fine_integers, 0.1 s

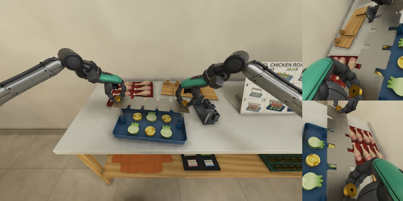R 487 -147 186, -1 -1 -100, 61 79 -1, 21, tips 15 29 124, 24 65 125, 6 64 125, -10 43 55, -22 42 51. L 518 152 187, 0 1 -100, -69 73 0, 19, tips 16 -29 124, 23 -62 126, 6 -64 125, -10 -43 56, -22 -42 51. Base. Head 0 34. Camera 137 0 498, 76 0 -65, 0 -100 0
48714,-14720,18601,-10152,-29600,159,2064,1528,2907,12433,2443,6494,12519,617,6449,12519,-983,4332,5550,-2172,4181,5055,51775,15213,18718,-11575,29187,75,1938,1641,-2877,12438,2349,-6226,12556,608,-6402,12528,-1026,-4334,5616,-2215,-4213,5128,0,0,0,17,6013

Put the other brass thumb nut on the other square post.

48747,-14587,18669,-16980,-26360,84,576,1610,3727,12210,2344,5792,12315,617,6047,12417,-995,4359,5530,-2115,4140,5084,51895,15222,18920,-4308,31055,-135,469,1490,-3858,12209,2270,-5727,12448,595,-5946,12389,-1035,-4350,5576,-2178,-4219,5146,1,4,0,-6,6006
